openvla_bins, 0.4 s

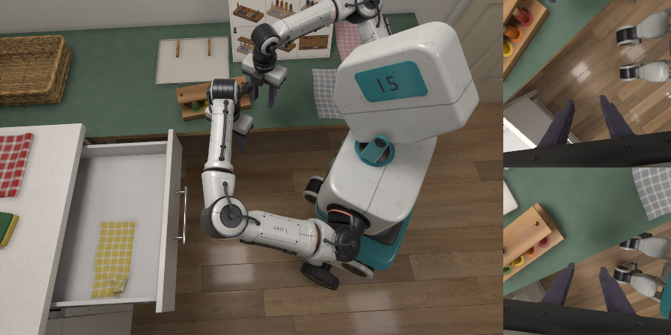R 40 -232 1021, 1 41 91, 86 46 -22, 50. L -58 -77 954, 3 40 91, 87 45 -22, 51. Base. Camera 1002, -2 -40 -92

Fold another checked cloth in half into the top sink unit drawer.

128 128 128 128 128 128 100 128 127 128 128 128 128 102 118 129 76
